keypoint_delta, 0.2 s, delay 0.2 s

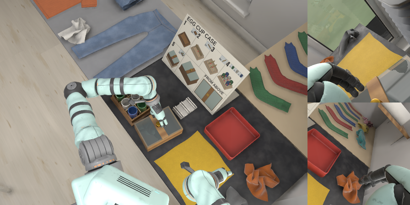R 208 950 160, 0 100 0, 92 0 40, 81, tips 13 -10 103, 18 89 104, 3 90 105. L 15 1096 437, 0 100 0, -65 0 76, 42, tips 13 -12 105, 18 -66 105, 3 -67 105. Base. Camera 1228, 0 90 43, 100 0 0

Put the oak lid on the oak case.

R500500500 L502506495505500498498499503t499500500i500500500m500500500 B500500500
